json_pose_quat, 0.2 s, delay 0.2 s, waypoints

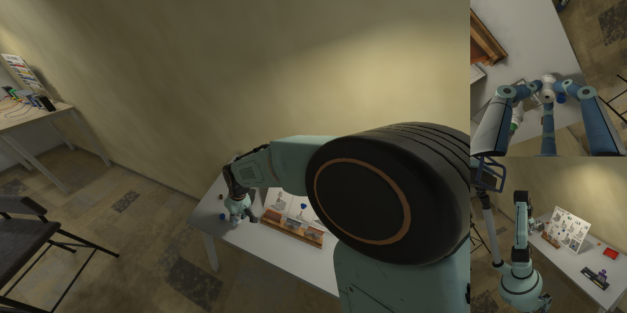R 378 263 75, 0 0 -100, -23 97 0, 21, tips 0 -20 146, 14 8 146, -17 9 146. Base. Camera 57 223 666, 76 11 -65, 15 -99 0
{"arm": {"position": [0.378, 0.263, 0.075], "rotation": [0.001, 0.115, -0.993, 0.000], "gripper": 0.021, "thumb": [0.000, -0.020, 0.146], "index": [0.014, 0.008, 0.146], "middle": [-0.017, 0.009, 0.146]}, "base": [0.000, 0.000, 0.000]}

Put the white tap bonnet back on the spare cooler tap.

{"arm": {"position": [0.412, 0.276, 0.137], "rotation": [0.001, 0.257, -0.967, -0.003], "gripper": 0.007, "thumb": [0.000, -0.008, 0.142], "index": [0.001, 0.000, 0.138], "middle": [-0.002, 0.001, 0.138]}}
